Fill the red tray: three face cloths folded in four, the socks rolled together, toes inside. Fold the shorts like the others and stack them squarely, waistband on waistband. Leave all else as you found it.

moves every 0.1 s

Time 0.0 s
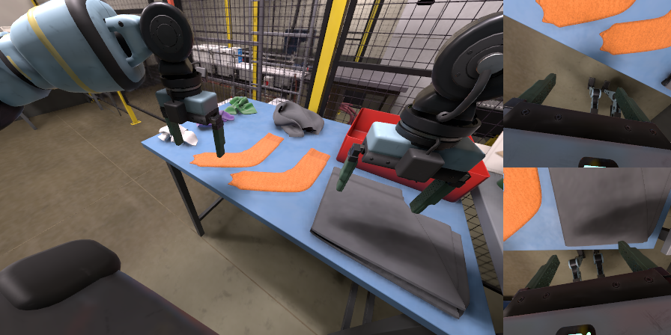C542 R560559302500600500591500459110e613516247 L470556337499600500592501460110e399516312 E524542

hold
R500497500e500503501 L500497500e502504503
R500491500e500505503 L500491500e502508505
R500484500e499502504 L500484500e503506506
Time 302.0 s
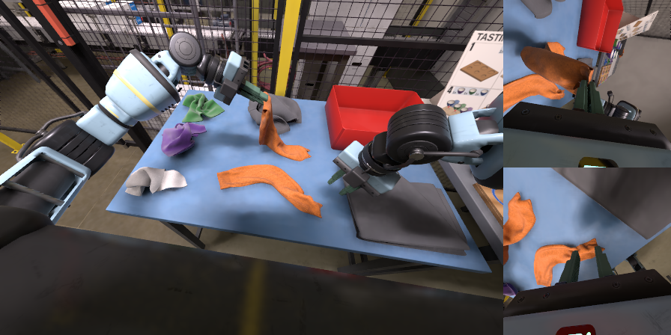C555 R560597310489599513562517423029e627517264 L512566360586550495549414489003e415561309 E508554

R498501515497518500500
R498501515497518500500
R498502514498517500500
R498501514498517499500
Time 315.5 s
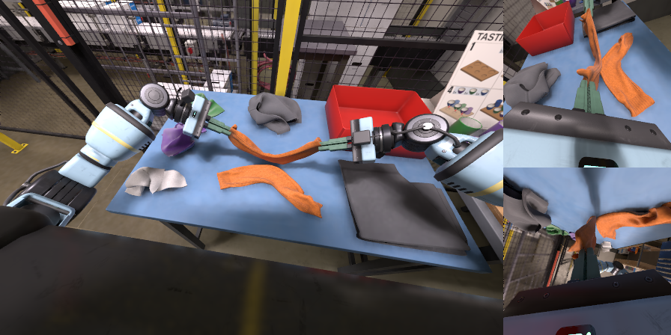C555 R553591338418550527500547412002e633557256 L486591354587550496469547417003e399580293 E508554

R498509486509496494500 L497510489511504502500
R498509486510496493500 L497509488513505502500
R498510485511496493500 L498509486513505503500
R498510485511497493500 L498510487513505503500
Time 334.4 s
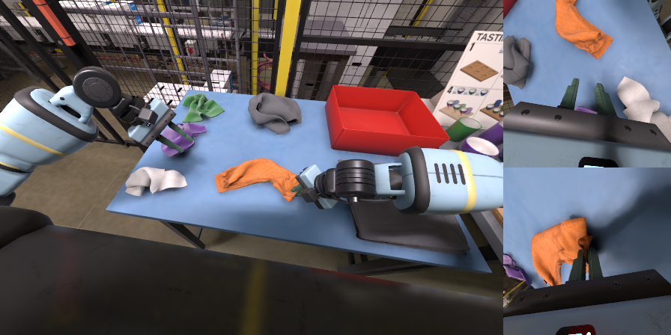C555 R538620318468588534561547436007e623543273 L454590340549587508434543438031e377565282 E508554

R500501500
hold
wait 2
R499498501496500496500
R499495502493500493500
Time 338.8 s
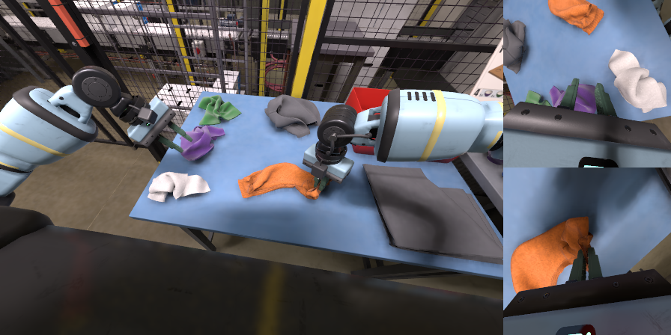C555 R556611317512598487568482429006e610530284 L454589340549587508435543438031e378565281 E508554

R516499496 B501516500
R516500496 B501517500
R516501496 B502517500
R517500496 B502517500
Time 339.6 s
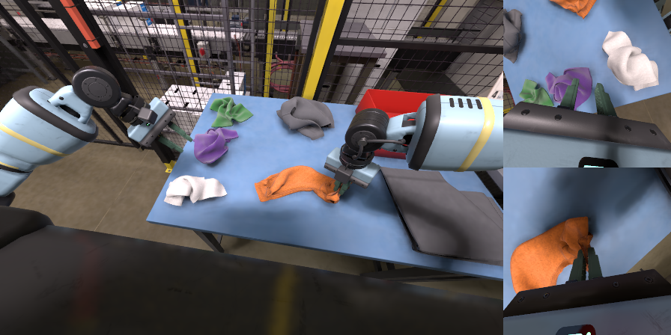C555 R571611314512598487568483429006e620529276 L454589340549587508434543438031e377565281 E508554

R515500497 B501516500
R515500496 B501516500
R515500496 B501515500
R514500497e508496491 B501514500
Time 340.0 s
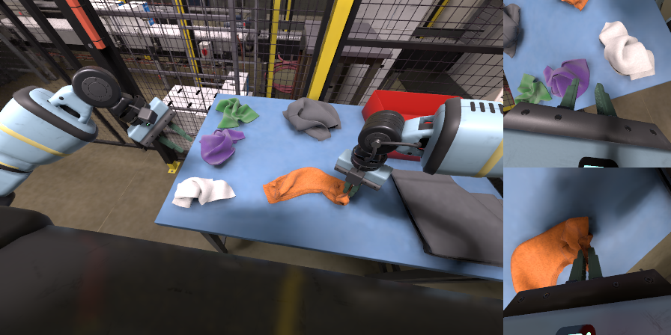C555 R577611312512598487568482429006e624529271 L454589340549587508435543438031e377565281 E508554

R514500497 B501514500
R513500497 B501513500
R512501496 B501512500
R511500497 B501512500
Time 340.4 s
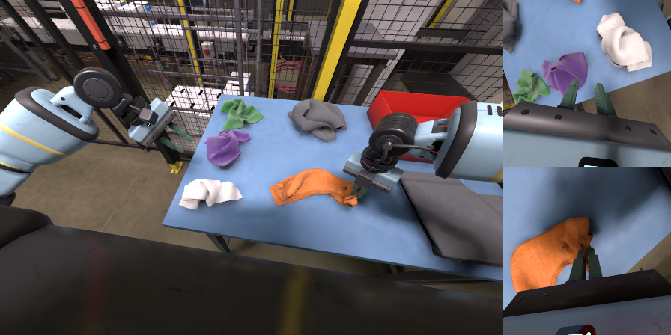C555 R583612311512598487568482429006e627529268 L454590340549587508434543438031e377565281 E508554

R510500498 B501511500
R509500498 B501510500
R509500498 B501509500
R508500498 B501508500
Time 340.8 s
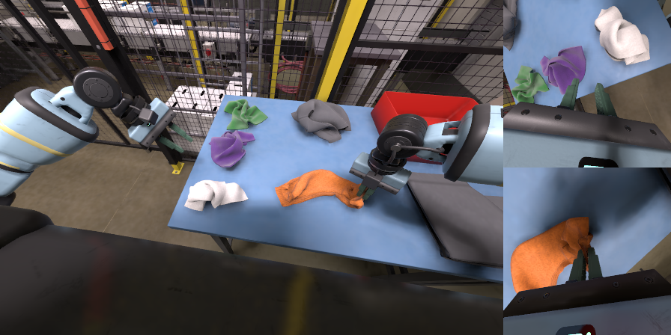C555 R587612310512598487568482429006e629529265 L454590340549587508434543438031e377565281 E508554

R507500499 B501507500
R506500499 B500506500
R505500499 B500505500
R504499499 B500504500
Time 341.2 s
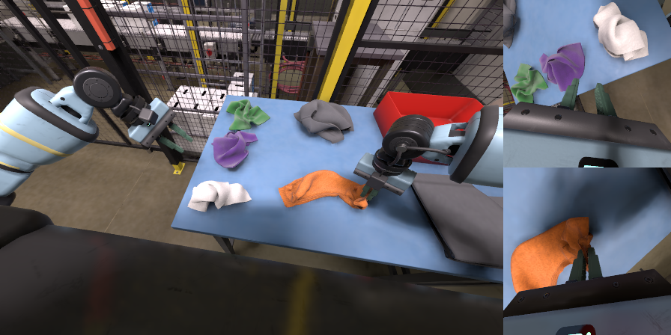C555 R589612309512598487568482429006e631529263 L454590340549587508434543438031e377565282 E508554

hold
R501500500 B501501500
hold
hold
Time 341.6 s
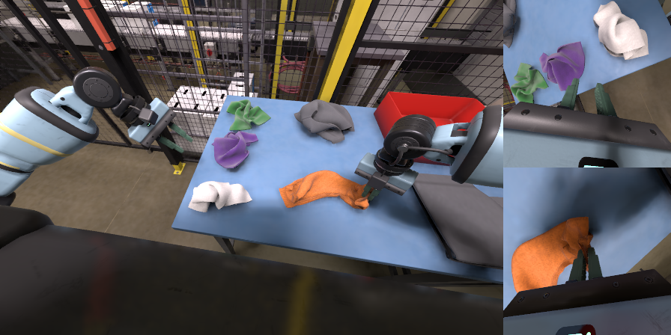C555 R590612309512598487568482429006e631529263 L454590340549587508434543438031e377565281 E508554

R500500500
hold
hold
R500500501499500499500
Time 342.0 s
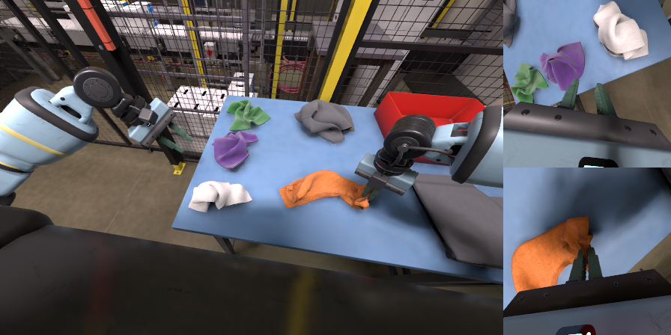C555 R590612309512598487568482429006e631529263 L454590340549587508434543438031e377565282 E508554

R498501502495500496500
R495502504491500492500
R494502505489500489500
R495501505489500489500
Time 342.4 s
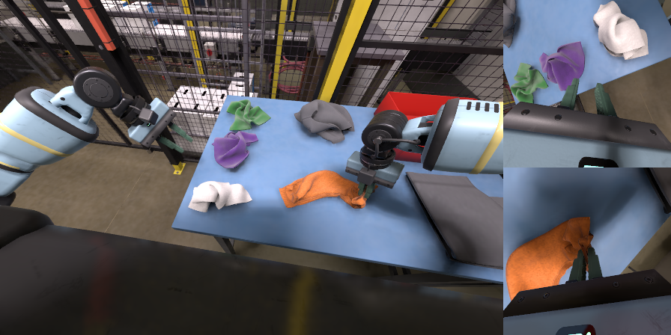C555 R588612311524593474564464432006e623529272 L454590340549587508434543438031e377565281 E508554

R495501505489500490500
R495502505489499490500
R495504504490499490490
R496505504491500490500
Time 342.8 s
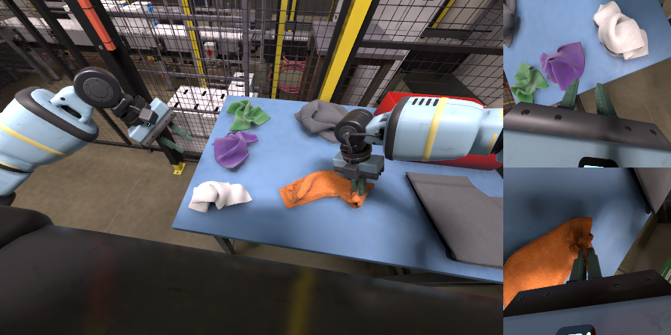C555 R586614313538583460558445440005e611531282 L454590340549587508434543438031e377565281 E508554

R496505504491500490500
R496505504490500490500
R496505504490500490500
R497505504491500491500
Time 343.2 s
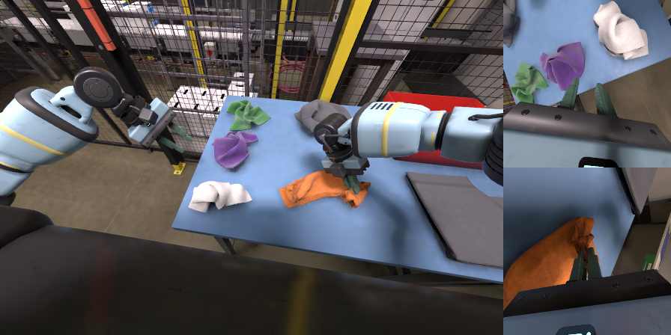C555 R584616315549570448548429449005e599537290 L454590340549587508434543438031e377565281 E508554

R498503502494500495500
hold
R500500500
hold
hold
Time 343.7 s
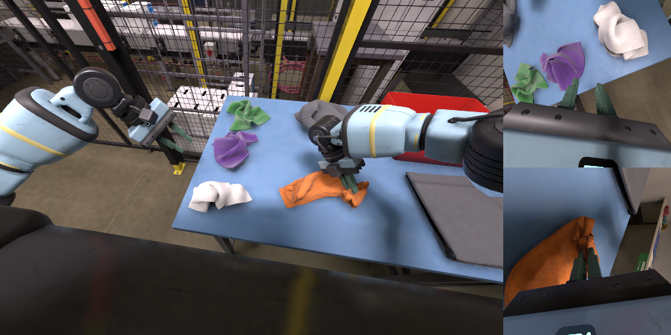C555 R584616315551567446546426452005e595540292 L454590340549587508434543438031e377565282 E508554

R498501502
R497502503
R496503503
R497503504500500500510
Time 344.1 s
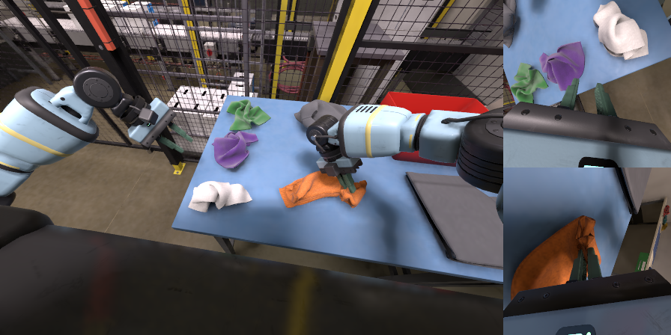C555 R582617316551567446546426452007e593540292 L454590340549587508434543438031e377565282 E508554

R498501503500500500505
R498499502500500500506
hold
R498499501500499500509
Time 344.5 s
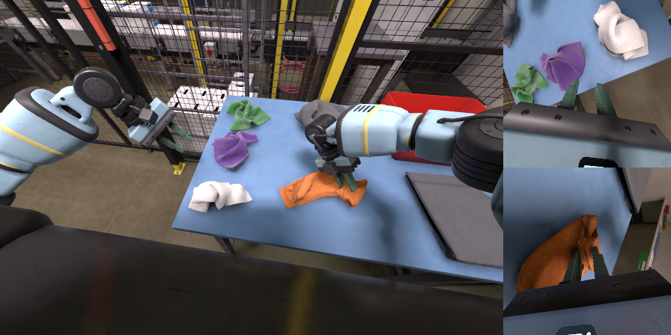C555 R582617317551567446546426452021e592541293 L454590340549587508434543438031e377565282 E508554

R496497504
R494495506500500500500
R494494507
R493495507
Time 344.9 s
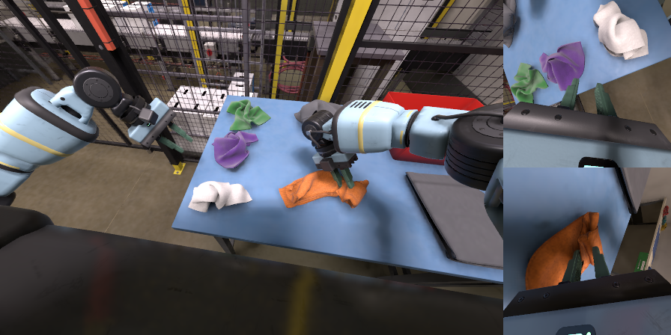C555 R579615320551567446546426452021e589541294 L454590340549587508434543438031e377565282 E508554

R493495508
R494494507501500501504
R497493504504500504500
R500492500508500507504
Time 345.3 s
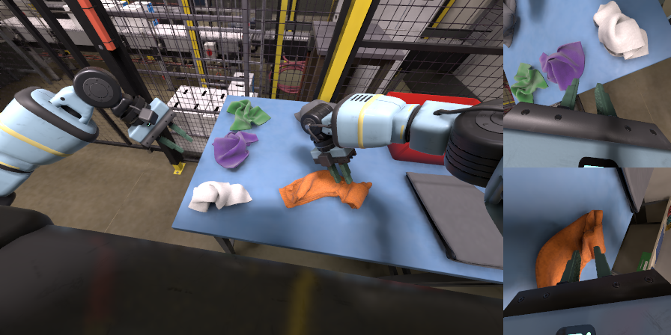C555 R577612322549571449549430449027e588539294 L454590340549587508434543438031e377565281 E508554

R502492499509500508500e524481491
R502492499509500509500e525482489
R501492499509500509500e526484487
R501491499510501509505
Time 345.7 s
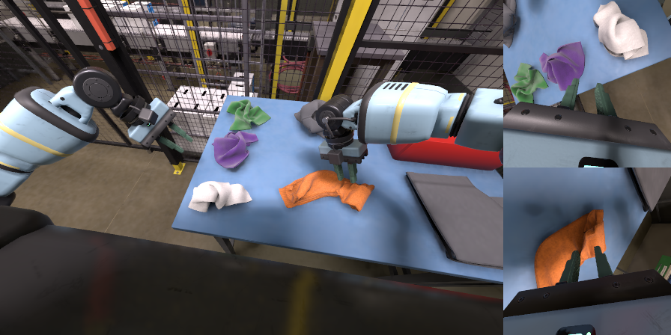C555 R578608322538583460558445440032e599531289 L454590340549587508435543438031e377565281 E508554

R502491498510501509500
R502492498509500510504
R505495495509500510500
R508497492510500510505
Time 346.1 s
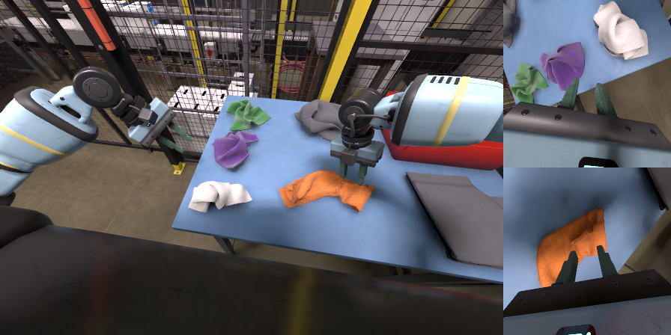C555 R579605320525593474564464433041e611527282 L454590340549587508435543438031e377565281 E508554

R510498491511500510500
R510499491511500510505
R509498491510500510500
R509498490510500511504
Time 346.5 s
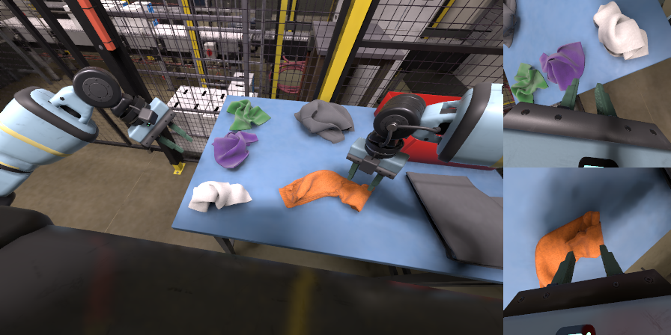C555 R583605316510599490569486429050e626527269 L454590340549587508435543438031e377565281 E508554

R509499490511500511500
R510499490510500510505
R509498491510500510500
R509498491511500510505
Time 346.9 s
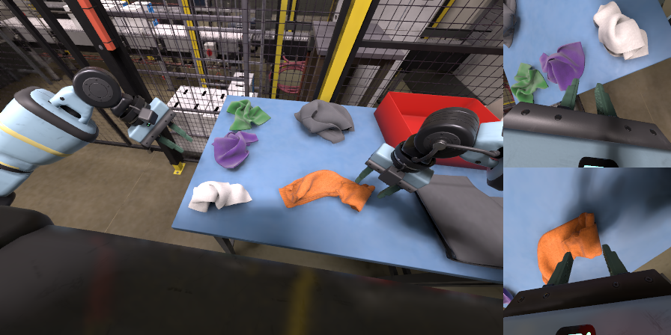C555 R588604312494600506569508428060e637529253 L454590340549587508435543438031e377565281 E508554

R509498491511500510500
R509498491510500510500
hold
R501500498
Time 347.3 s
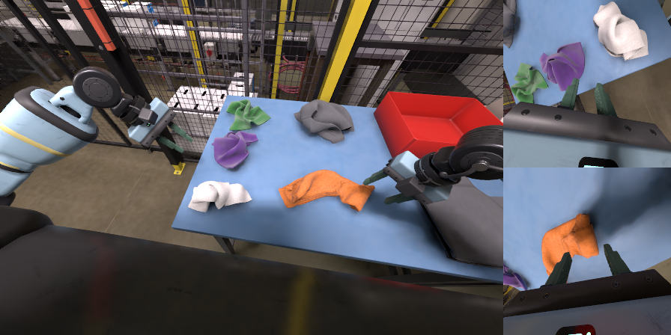C555 R590603309484597517567524430060e643533238 L454590340549587508434543438031e376565282 E508554

R500500501500500500500
hold
R499501500499501500492
R494504504495500495500e493492521
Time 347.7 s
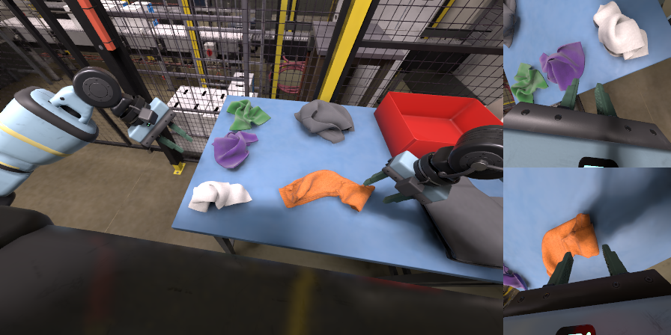C555 R590604309484597516567522429052e643533239 L454590340549587508434543438031e376565282 E508554

R489508509490500490489e484488541
R487510512488500489500
R487510512488500489492
R487509511488500488500
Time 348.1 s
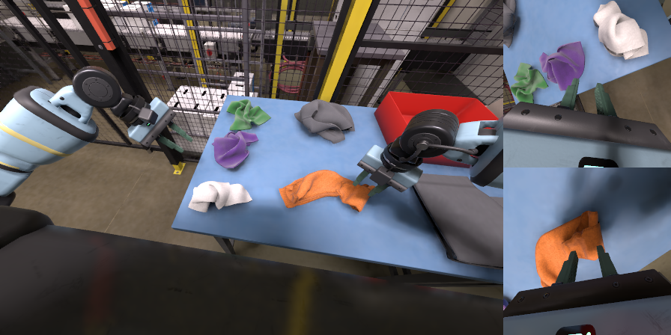C555 R585608314501600498569498428036e634529257 L454589340549587508434543438031e377565281 E508554

R487510510489500489500
R491512506493500493500
R497514502
R501516499
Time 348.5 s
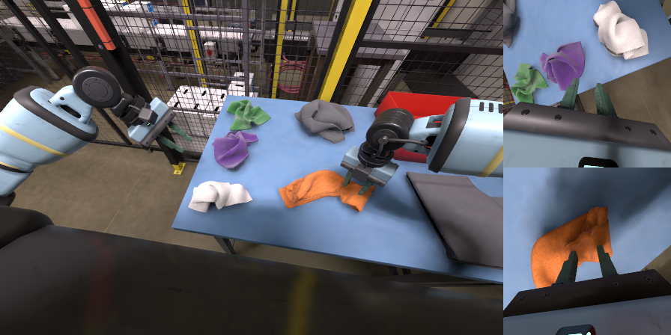C555 R582613316510599489568485428036e625530270 L454590340549587508434543438031e377565281 E508554

R501515499
R500512500
R500509501
R500507501
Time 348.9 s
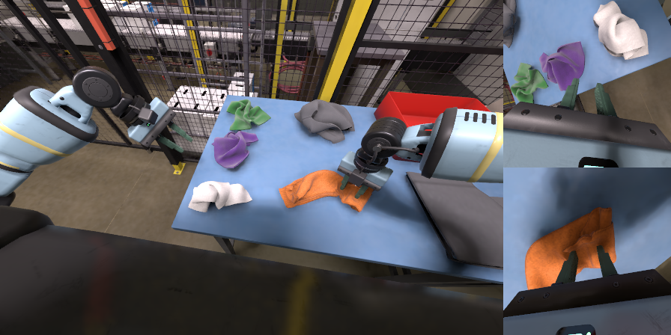C555 R582618316510599490568486428036e625533270 L454589340549587508434543438031e377565281 E508554

R500506500
R500504500
hold
hold
R500500500500500500490
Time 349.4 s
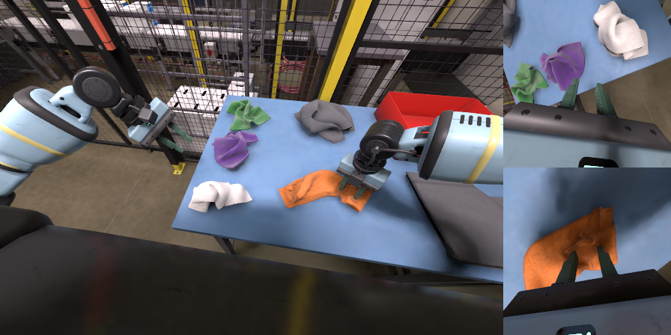C555 R582620316510599490568486428036e625534271 L454589340549587508434543438031e377565282 E508554

R500500500500500500490
R500500500500500500490
hold
R500500500500500500494
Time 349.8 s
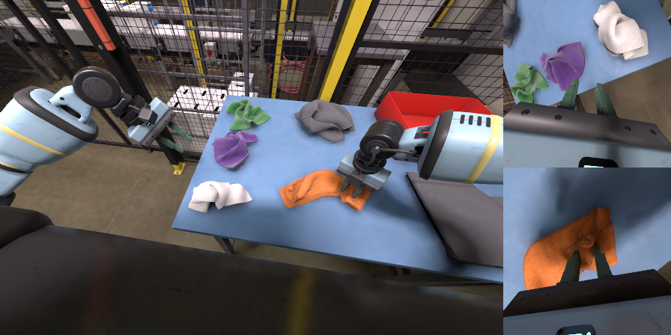C555 R582620316510599490568486428020e625534271 L454590340549587508434543438031e377565282 E508554

hold
hold
hold
R500500499500500500492
hold
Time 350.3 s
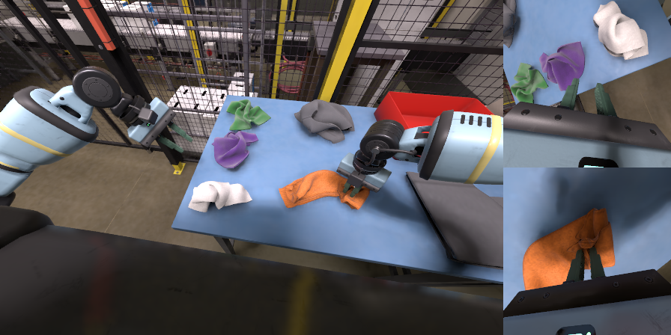C555 R582619316510599490568486428012e625534271 L454589340549587508434543438031e377565281 E508554

hold
R501500500500500500503
R501500500500500500496
hold
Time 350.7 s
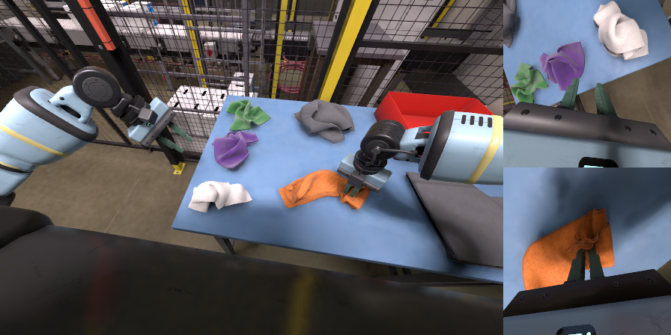C555 R582619316510599490568486428006e625534270 L454589340549587508434543438031e377565282 E508554

hold
hold
R500501500500500500495
hold
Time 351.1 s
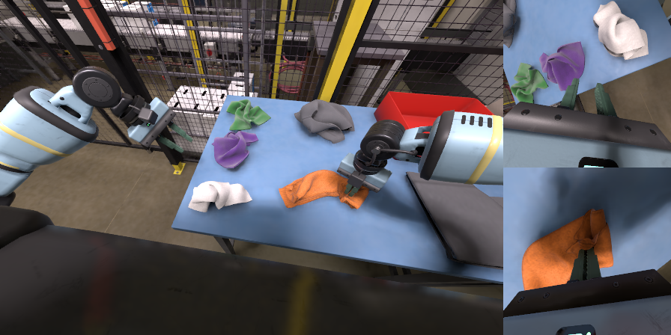C555 R582620316510599490568486428003e625534270 L454589340549587508434543438031e377565282 E508554

R500500500
hold
R500499500
R501496499499500499500
R502492498497500498500e497491502
R502490497496500497500e496490503
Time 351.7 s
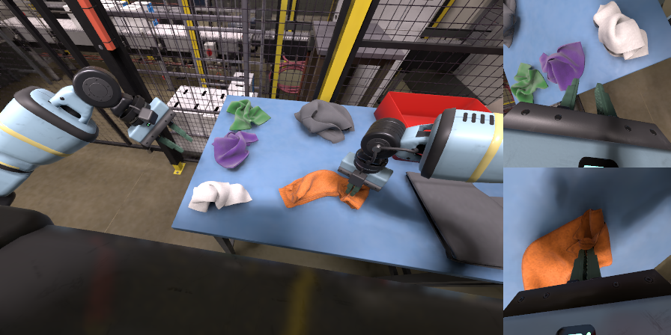C555 R582618316511599488568483429003e625532271 L454590340549587508434543438031e377565282 E508555

R502491497497500497500
R502495498498500498500
hold
hold
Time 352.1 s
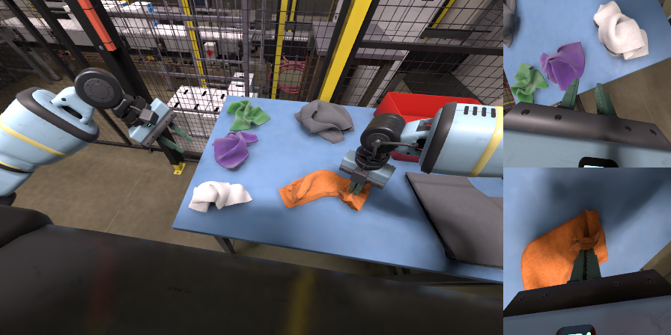C555 R583616315514598485568479429003e624531272 L454590340549587508434543438031e377565282 E508554

hold
hold
R501497498495500495500
R503493496491500491500
R504491497489500489500
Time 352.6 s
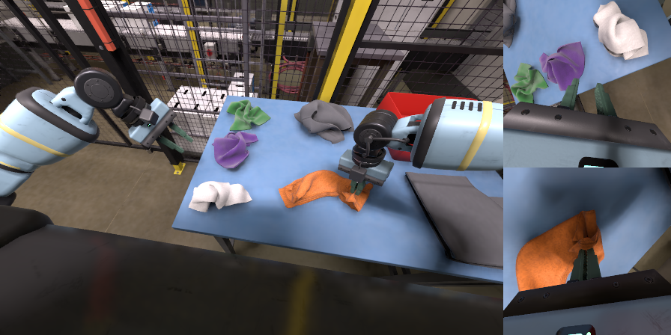C555 R584614314523595476565467432003e621530275 L454590340549587508434543438031e377565282 E508554

R504492496489500489500
R504492496489500490500
R504492496489500490500
R503494496488500489500
